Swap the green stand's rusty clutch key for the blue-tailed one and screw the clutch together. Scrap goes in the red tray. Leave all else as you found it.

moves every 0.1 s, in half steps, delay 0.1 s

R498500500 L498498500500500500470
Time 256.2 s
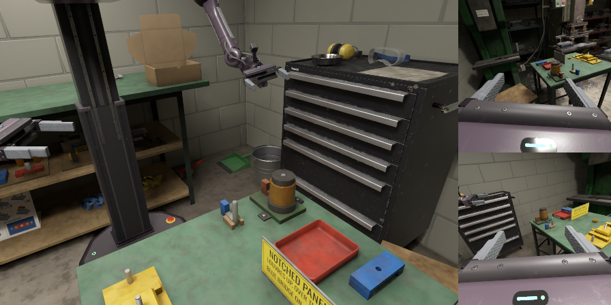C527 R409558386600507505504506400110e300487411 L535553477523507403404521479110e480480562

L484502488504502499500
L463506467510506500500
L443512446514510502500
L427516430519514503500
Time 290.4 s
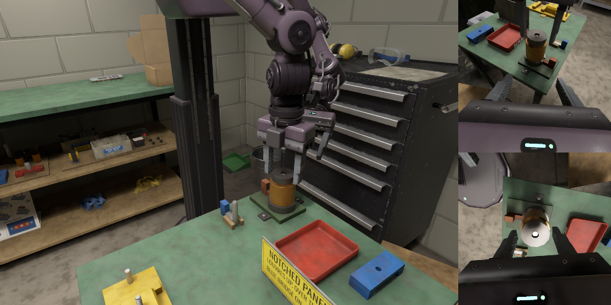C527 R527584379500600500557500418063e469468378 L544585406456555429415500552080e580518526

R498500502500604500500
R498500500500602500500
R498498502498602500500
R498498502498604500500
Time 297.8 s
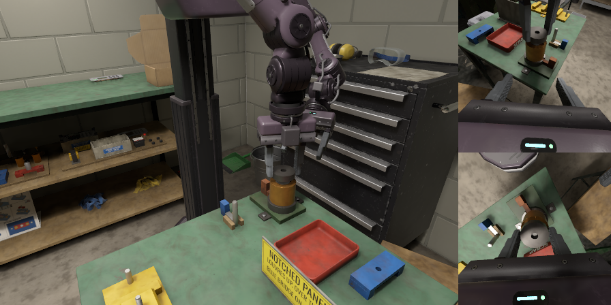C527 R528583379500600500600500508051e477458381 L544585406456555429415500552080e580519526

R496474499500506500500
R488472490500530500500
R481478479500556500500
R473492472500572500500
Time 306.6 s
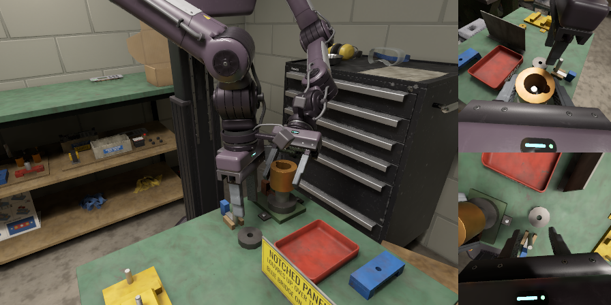C527 R505586364509598485446492416037e434475376 L525582375456555429415500553057e575522496

R511476573467524471500e467512507 L535458491
R517496572469524468500 L548478485
R521510574471524466500 L556490481
R523520573471522466500e561524499 L552496484
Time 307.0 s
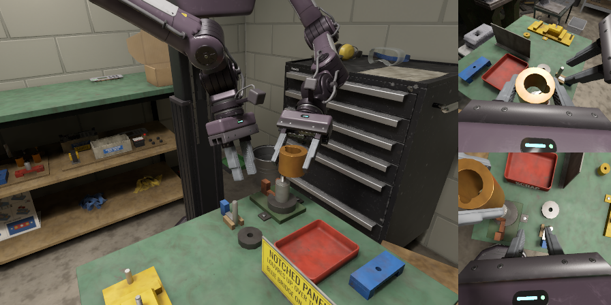C527 R508582379525588459429488430036e430480378 L532575373456555429415500553057e579519494

R521526570473520468500e615514495 L543496487
R514520549480514475500 L525494494
R510512527487508484500
R509508517492504489500 L501494504
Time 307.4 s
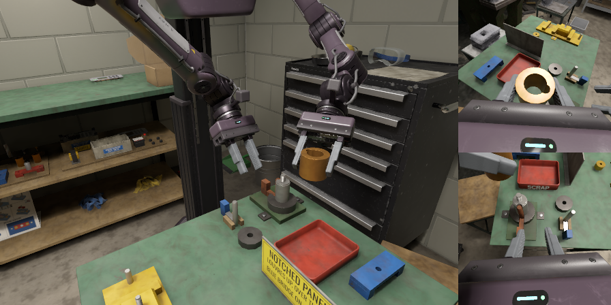C527 R512586391535573441419492442036e451482378 L540575370456555429415499553057e580517492

R505512517495504491500e536516511
R509512521495504491500e517538518
R509512519495504491500e500556524
R507510517493504491500e493568531
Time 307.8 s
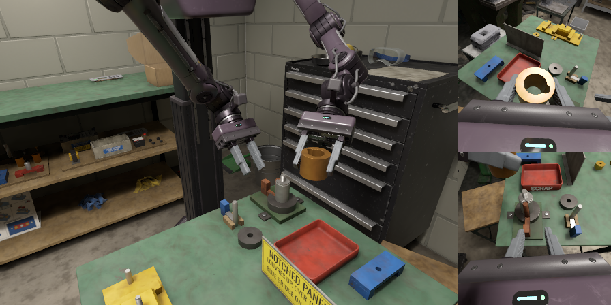C527 R514589395538567437417496445036e456490381 L540575370456555429415500553057e580517492

R504510516493504491500e494574539
R509516507492504489500e494566541
R517526495492504487500e494556539
R517522493e494536527
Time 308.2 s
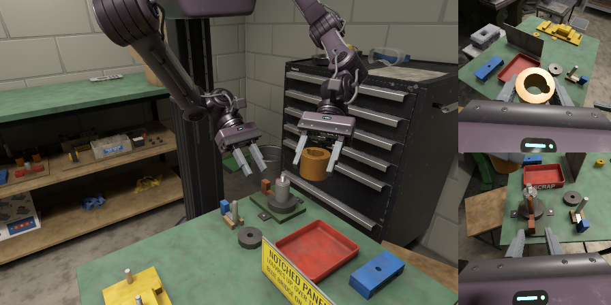C527 R516593397541561432415499447036e456504390 L540575370456555429415500553057e580517492

R506508499497500496500e496514511
R500498502
hold
hold
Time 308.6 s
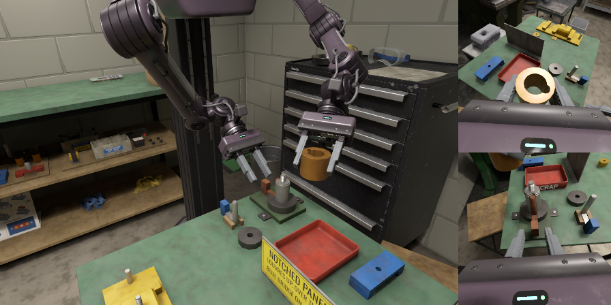C527 R518595396542559431415500448036e455505391 L540575370456555429415500553057e580517492

hold
R508510489e477512506
R516520475500502500500e459522512
R512522474e460524516
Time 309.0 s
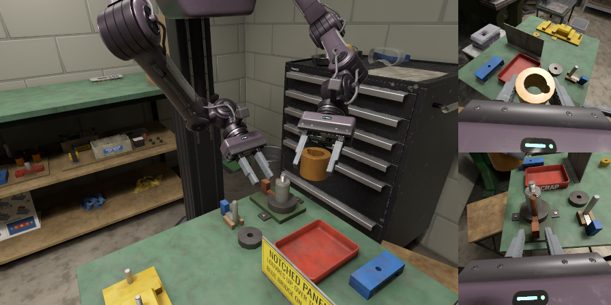C527 R520598393541559431414500449036e451508392 L540575370456555429415500553057e580517492

R509516480e470520515
R505508491e481512509
hold
R498498502
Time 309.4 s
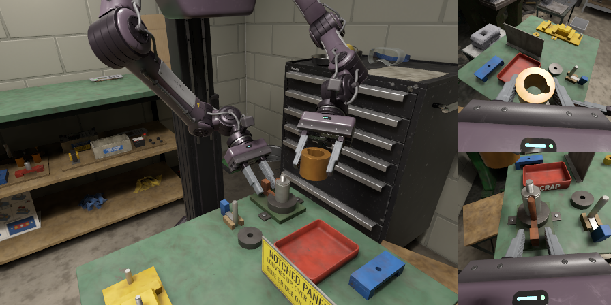C527 R521600390541559431414500449036e447511395 L540575370456555429415500553057e580517492

R498498502500500500464
hold
hold
hold
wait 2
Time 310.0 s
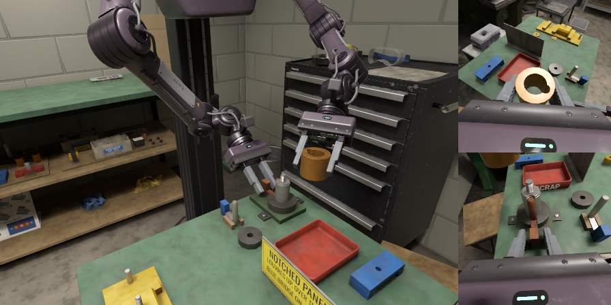C527 R521600390541559431414500449018e447510394 L540575370456555429415500553057e580517492

hold
hold
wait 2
R494478511e494498499
R487460518e485496494
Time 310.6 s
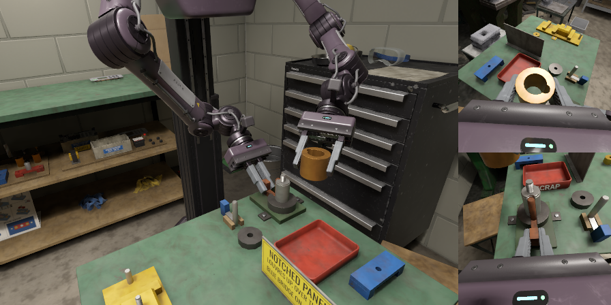C527 R521599391541559431414500449014e447510394 L540575370456555429415500553057e580517492

R478454501500496500500e460488488
R472460478500490500500e429480485
R469472446500484502500e408462478
R472484423502478502500
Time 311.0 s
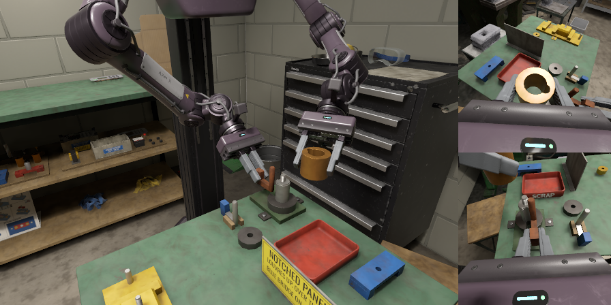C527 R516591386545560434418499443014e433505391 L540575370456555429415500553057e580517492

R484490411502476500500
R497494412502474500500
R515498415502474502500
R530500419500474500500
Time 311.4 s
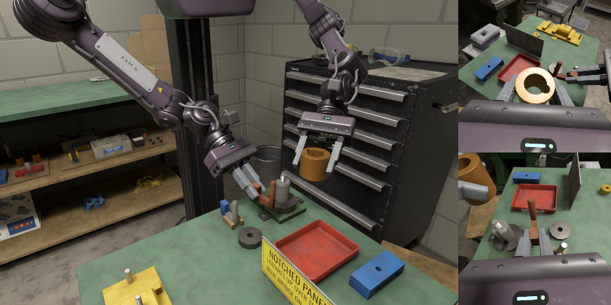C527 R515590366557562445431500428014e422494386 L540575370456555429415500553057e580517492

R547502426498474498500
R561506436498474498500
R570506445498476498500
R572508453498478498500
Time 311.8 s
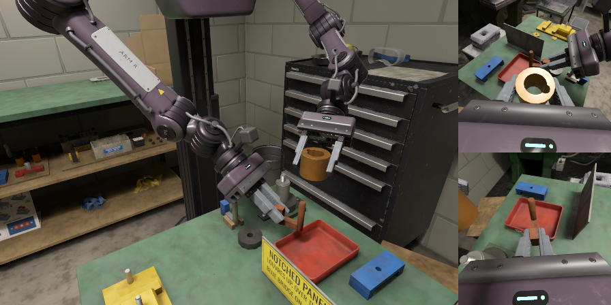C527 R527592350567561457446500416014e430493383 L540575370456555429415500553057e580517492

R565504464497484496500e566512498
R551502478497488496500
R527500492
hold
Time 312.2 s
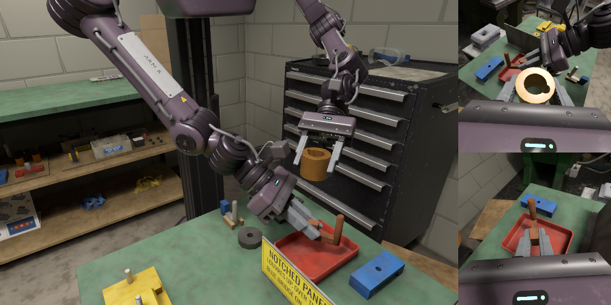C527 R539594344572559463454500411014e440495383 L540575370456555429415500553057e580517492

hold
hold
R498512502
R498526502
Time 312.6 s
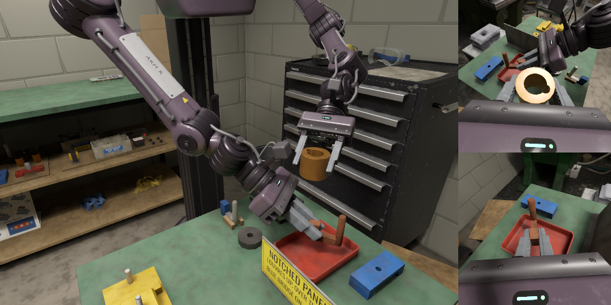C527 R538595344572559463454500411014e441496383 L540575370456555429415500553057e580517492

R499530504
R499526504
R497520505
R498510502498500502515
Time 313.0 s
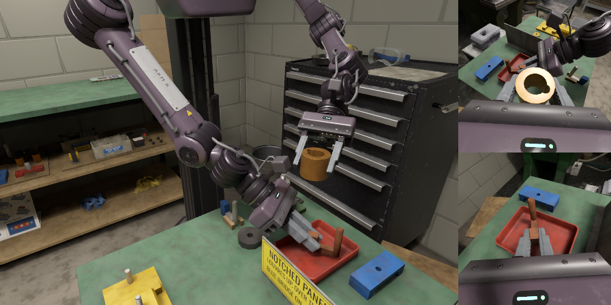C527 R538602344572559463454500411014e444500386 L540575370456555429415500553057e580517492

R498502502
R499498504500500500500
R499498504
hold
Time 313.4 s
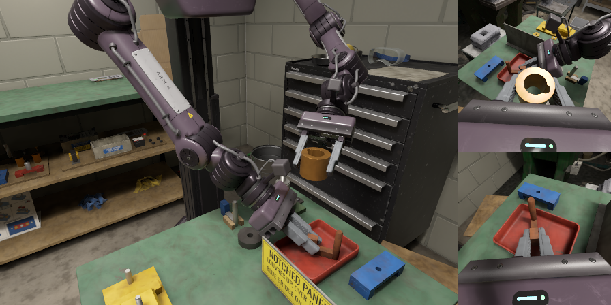C527 R538602344571559463454499411025e444501386 L540575370456555429415500553057e580517492

hold
hold
hold
R491472507
R482448513500500500507
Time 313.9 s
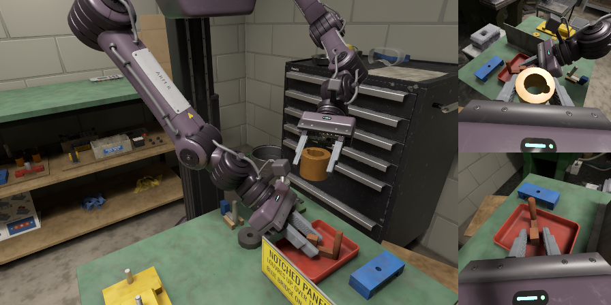C527 R537600345571559463454500411029e443499385 L540575370456555429415500553057e580517492

R467442519500504500500
R456448533500510502500
R444454545503516504500
R436464554503520504500
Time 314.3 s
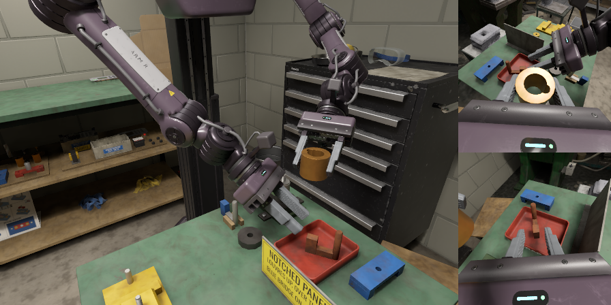C527 R528589351568561458448500415036e429490382 L540575370456555429415500553057e580517492

R432472559500524502500e448484506
R430478561500526502500e457492509
R430484561500526500500e462500514
R429492562500524500500e468508517
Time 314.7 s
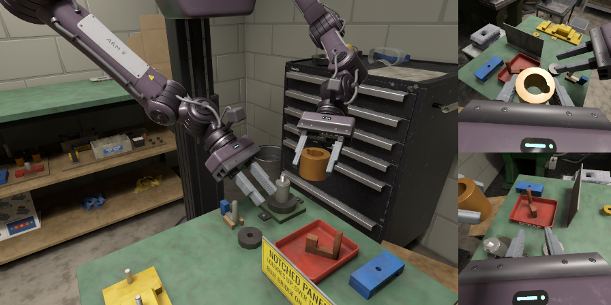C527 R513584364558562447433499426036e418488385 L540575370456555429415500553057e580517492

R429504562500524498500e481520519
R430516561498524498500e495534519
R434530559498524498500e506548523
R441540553496522499500e503560536
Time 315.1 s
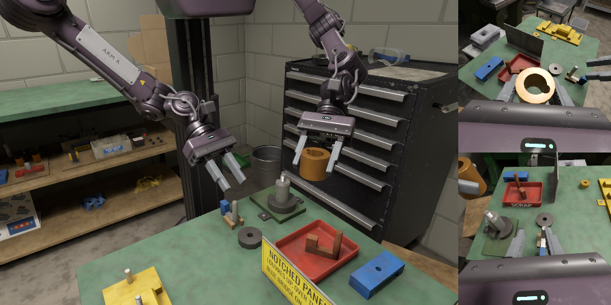C527 R498587377548562437420500439036e415494389 L540575370456555429415500553057e580517492

R452542542496516499500e506556538
R466536529498512498500
R484522517
hold
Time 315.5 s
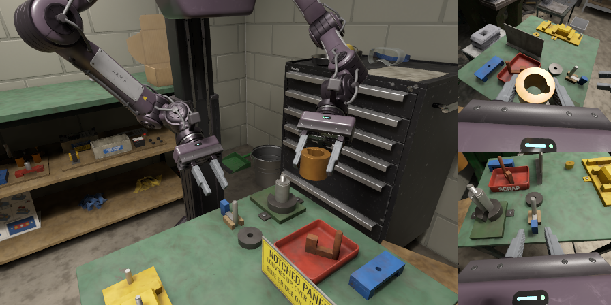C527 R490595383542560432415500447036e416503395 L540575370456555429415500553057e580517492

hold
hold
R512514484498502500500
R523530466
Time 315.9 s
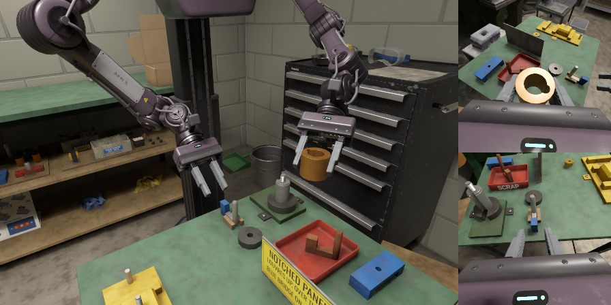C527 R491597382542560432415500448036e417504395 L540575370456555429415500553057e580517492

R526534462
R523530466
R513516482
R503504495
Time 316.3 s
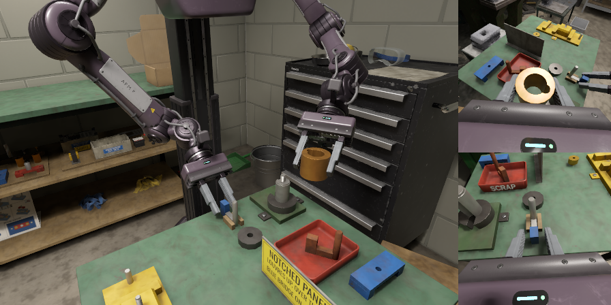C527 R496603374542560431415499448036e421506395 L540575370456555429415500553057e580517492

hold
R499496504500500498464
hold
R501498504
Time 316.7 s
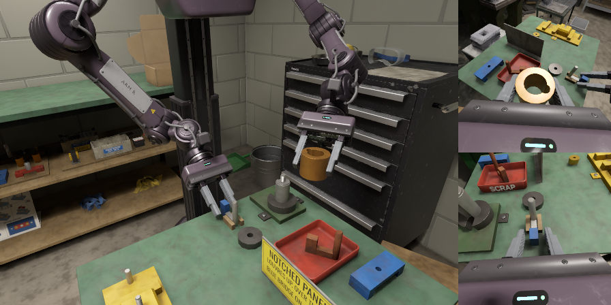C527 R496603374542559431415500448036e421506395 L540575370456555429415500553057e580517492

hold
R500498502
hold
hold
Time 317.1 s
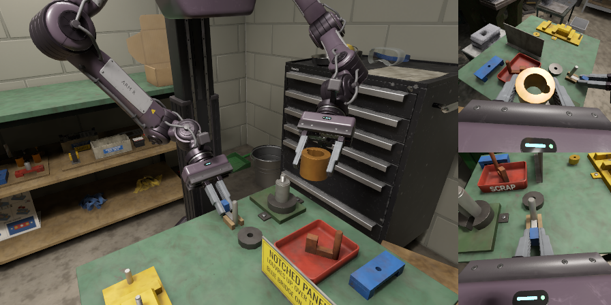C527 R496603374542559431415500448014e421506395 L540575370456555429415500553057e580517492

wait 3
R497480507
R498462512
R510462527
R525472545
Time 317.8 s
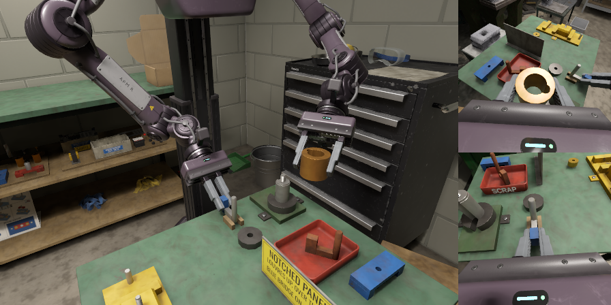C527 R496598376542560431415500448014e419504395 L540575370456555429415500553057e580517492

R545488558e544530509
R562500563e561542517
R568506562e564544525
R564506559
